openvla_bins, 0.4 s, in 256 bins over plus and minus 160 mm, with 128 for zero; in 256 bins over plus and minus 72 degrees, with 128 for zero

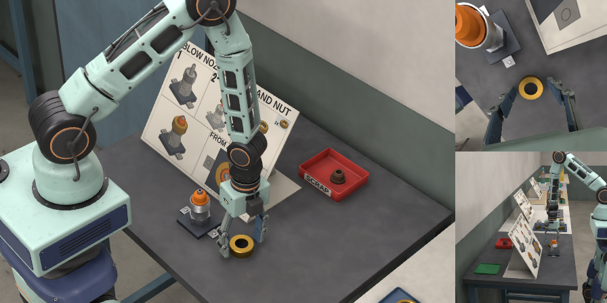R 33 208 1747, -3 77 64, 85 -32 42, 80. Base. Camera 2111, 3 -76 -65

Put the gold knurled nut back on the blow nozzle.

128 128 128 128 128 128 74 128 128 128
